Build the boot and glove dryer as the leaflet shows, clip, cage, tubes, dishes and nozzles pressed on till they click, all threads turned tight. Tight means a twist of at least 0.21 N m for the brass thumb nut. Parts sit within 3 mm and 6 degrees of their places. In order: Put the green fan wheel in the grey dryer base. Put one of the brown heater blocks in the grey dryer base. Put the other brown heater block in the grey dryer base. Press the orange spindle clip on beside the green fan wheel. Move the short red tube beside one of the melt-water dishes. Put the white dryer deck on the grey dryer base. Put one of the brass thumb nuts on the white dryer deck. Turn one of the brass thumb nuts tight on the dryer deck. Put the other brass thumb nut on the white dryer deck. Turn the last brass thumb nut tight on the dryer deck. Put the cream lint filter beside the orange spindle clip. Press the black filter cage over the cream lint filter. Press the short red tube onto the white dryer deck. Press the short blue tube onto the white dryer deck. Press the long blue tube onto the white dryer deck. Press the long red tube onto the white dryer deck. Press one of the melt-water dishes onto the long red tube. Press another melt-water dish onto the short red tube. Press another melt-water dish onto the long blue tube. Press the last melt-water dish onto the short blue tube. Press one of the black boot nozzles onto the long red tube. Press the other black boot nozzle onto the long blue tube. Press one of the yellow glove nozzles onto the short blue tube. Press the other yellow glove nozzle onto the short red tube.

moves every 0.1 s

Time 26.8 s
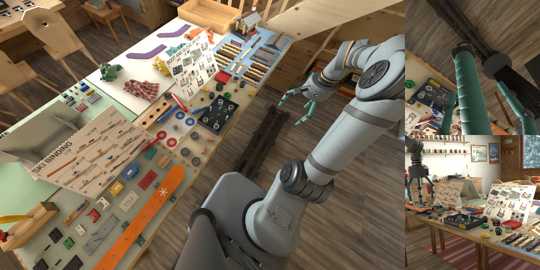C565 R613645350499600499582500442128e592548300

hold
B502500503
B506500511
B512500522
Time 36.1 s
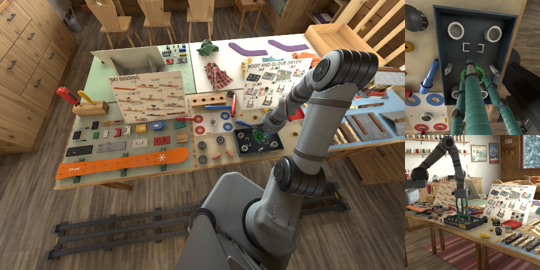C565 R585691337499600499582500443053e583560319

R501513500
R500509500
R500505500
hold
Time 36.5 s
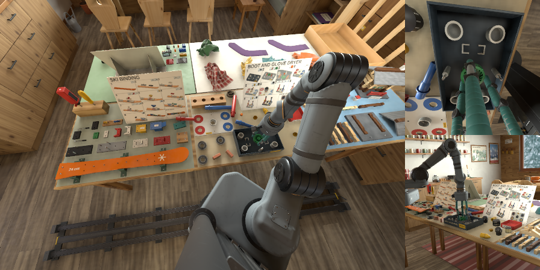C565 R586695337499600499582500443053e584564322

hold
hold
R500507501
R500514501
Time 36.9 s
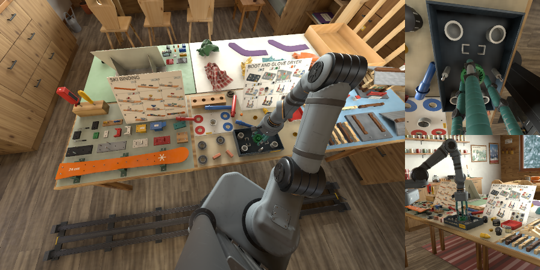C565 R586696337499600499582500443053e584565323

R501514501
R501510501
R500505501
R500503501500500500512
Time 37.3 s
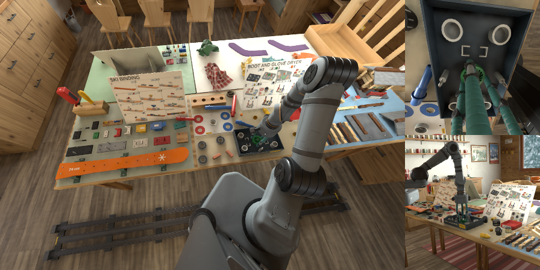C565 R586700337499600499582500443053e584569326

hold
hold
hold
R500497499
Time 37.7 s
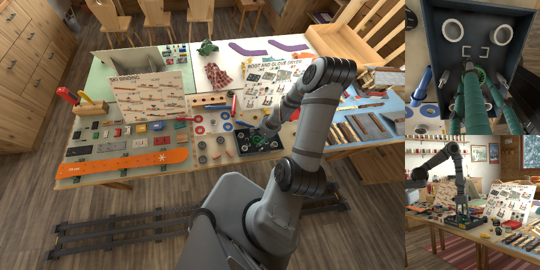C565 R586701337499600499582500443065e584569326

R500487499
R499477499500497500479
R493474496500489500500
R485476492500480500500
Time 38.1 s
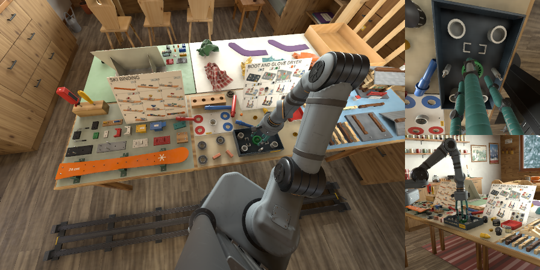C565 R584693336499600500586500449057e582562321

R481484491500474500500
R480493490499472500500
R480498490499471500500
R479500490499471500500
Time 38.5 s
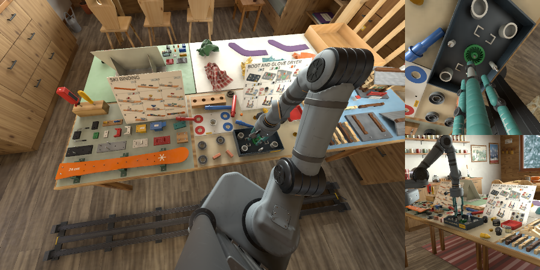C565 R576688332500600499599500489044e576557317

R479500490500472500500
R479500491500472500500e487500491
R480500491500472500500e489501486
R481499489500471501500e490500486
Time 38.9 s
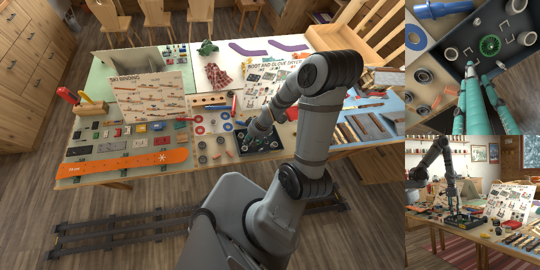C565 R567688327501600499594500533044e569557314

R479499489499471501500e490501486
R478500490499472500500e488500486
R479500490500472501500e488501490
R480499490500472501500e489499489
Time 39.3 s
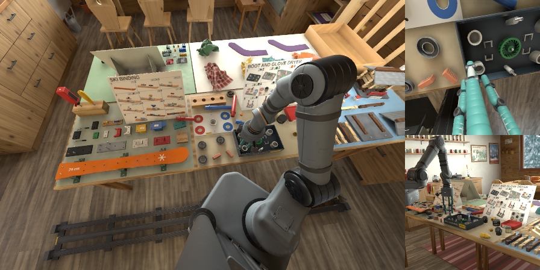C565 R558688323500600499571500571044e563557308

R480499491500472501500e489500490
R480500490500472501500e488500491
R480500490500472500500e485499493
R479500491500471500500e484500494
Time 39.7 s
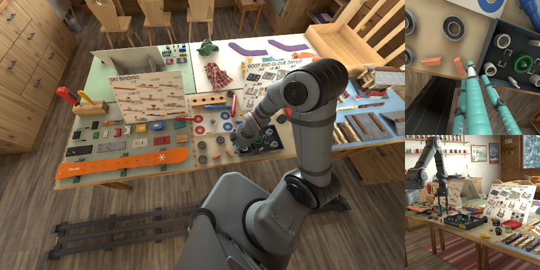C565 R549688318500600500534500594044e557557304

R479500490499471500500e487500491
R480502490499473500500e488504491
R483507492500477501500
R488511494500483501500
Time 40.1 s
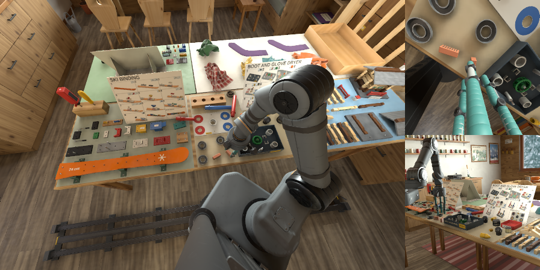C565 R541689314500600499493501600044e551559302

R493508497500491500500
R498503499500497500500
hold
hold
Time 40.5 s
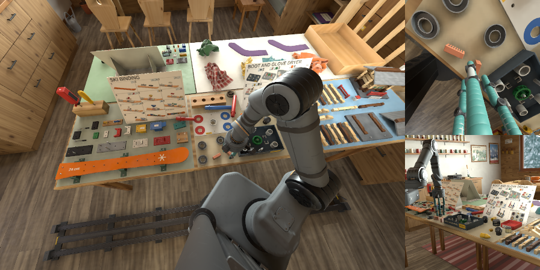C565 R539692313500600499485501599044e548560302

R502505502500499500500
R505512504500497500500
R505517503
R503519502501499500500
